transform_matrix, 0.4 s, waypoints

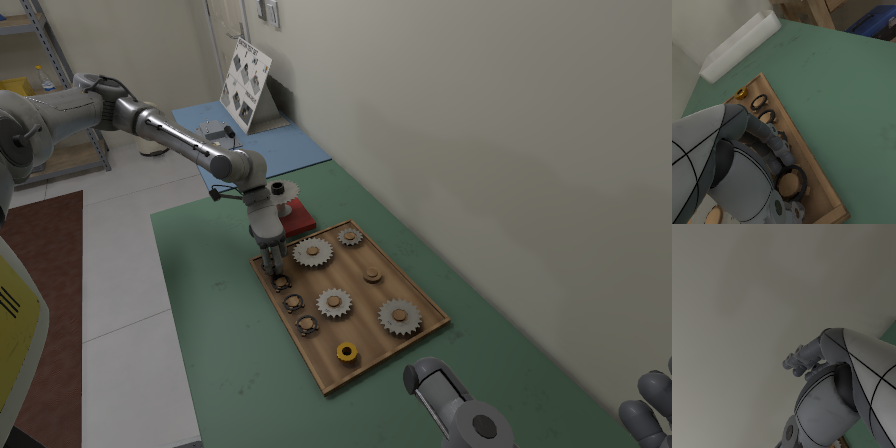R 535 -233 507, 14 99 -3, 94 -14 -31, 104, tips 9 -10 133, 25 112 135, 7 113 135, -11 113 131. L 408 358 26, 1 -4 -100, -23 97 -4, 38, tips 14 -22 134, 26 -76 135, 7 -77 135, -11 -43 70. Base. Camera 428 -276 654, 17 75 -64, 97 -25 -3
right matrix: 0.309 0.941 0.139 0.535 -0.016 -0.141 0.990 -0.233 0.951 -0.308 -0.028 0.507; gripper: 0.104; thumb: 0.009 -0.010 0.133; index: 0.025 0.112 0.135; middle: 0.007 0.113 0.135; ring: -0.011 0.113 0.131
left matrix: -0.973 -0.231 0.007 0.408 -0.231 0.972 -0.039 0.358 0.002 -0.040 -0.999 0.026; gripper: 0.038; thumb: 0.014 -0.022 0.134; index: 0.026 -0.076 0.135; middle: 0.007 -0.077 0.135; ring: -0.011 -0.043 0.070
base: 0.000 0.000 0.000

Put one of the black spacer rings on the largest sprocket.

right matrix: 0.308 0.941 0.139 0.535 -0.016 -0.141 0.990 -0.233 0.951 -0.307 -0.028 0.507
left matrix: -0.973 -0.230 0.008 0.407 -0.231 0.972 -0.041 0.358 0.002 -0.042 -0.999 0.036; gripper: 0.023; thumb: 0.014 -0.027 0.133; index: 0.025 -0.074 0.135; middle: 0.007 -0.075 0.134; ring: -0.011 -0.044 0.067
